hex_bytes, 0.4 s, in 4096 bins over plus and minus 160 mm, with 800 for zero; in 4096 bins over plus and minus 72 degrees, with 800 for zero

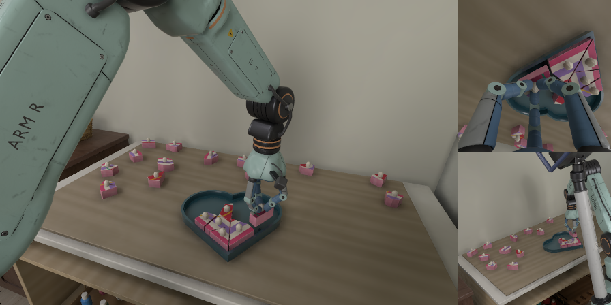R 84 370 523, 0 100 1, -95 0 30, 8, tips 0 -12 143, 11 5 143, -11 6 143. Base. Camera 452, 1 40 92, 100 -2 0

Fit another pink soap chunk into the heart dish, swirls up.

8097FE8957F67ED815FFF8008008007F78137FC800800800800800800
